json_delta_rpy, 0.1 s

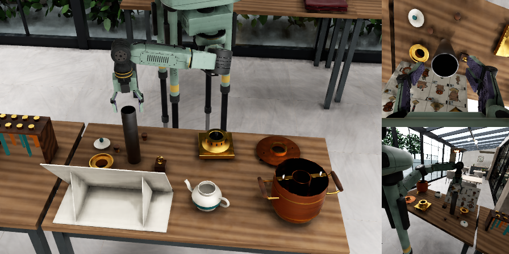R 500 -439 281, 0 0 -100, 17 99 0, 84. Base. Camera 1785 -615 1243, -73 24 -64, 32 95 0

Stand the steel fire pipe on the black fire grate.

{"arm": {"position": {"x": -0.2, "y": 0.3, "z": -8.4}}}
